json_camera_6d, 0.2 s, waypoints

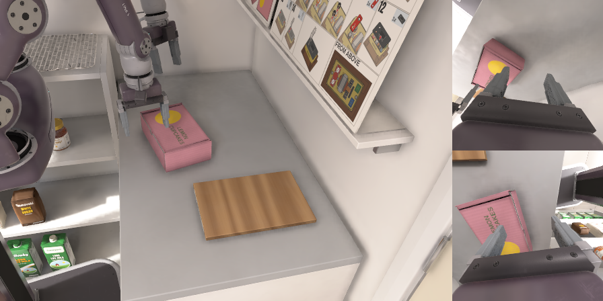R -211 -66 974, 0 80 60, -92 23 -32, 94. L -180 -263 1129, 14 86 49, 60 -47 65, 73. Base. Camera 683, 4 -78 -63
{"right": {"position": [-0.211, -0.066, 0.974], "rotation": [0.393, 0.549, -0.738, -0.920, 0.234, -0.316], "gripper": 0.094}, "left": {"position": [-0.180, -0.263, 1.129], "rotation": [-0.791, -0.203, 0.577, 0.596, -0.471, 0.651], "gripper": 0.073}, "base": [0.000, 0.000, 0.000]}

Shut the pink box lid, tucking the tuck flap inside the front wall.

{"right": {"position": [-0.167, -0.058, 0.900], "rotation": [0.151, 0.608, -0.779, -0.988, 0.094, -0.119], "gripper": 0.094}, "left": {"position": [-0.239, -0.290, 1.114], "rotation": [-0.876, -0.202, 0.438, 0.477, -0.507, 0.718], "gripper": 0.094}, "base": [0.000, 0.000, 0.000]}
